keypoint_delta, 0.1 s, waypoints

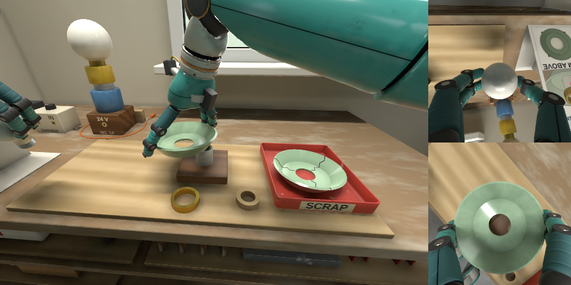R -67 172 333, -29 92 26, 67 0 74, 126, tips 0 -79 143, 12 77 145, -12 79 143. L -348 115 272, -11 91 39, -98 -16 10, 51, tips 0 35 145, 12 -33 146, -12 -33 146. Base. Head 9 29. Camera 278, 0 49 87, 100 0 0

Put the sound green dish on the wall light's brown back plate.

R539501512503502504497500497t500511504i500492503m500491504 L501500501513503497486498500t500482495i500514497m500515497 B500500500 E505496
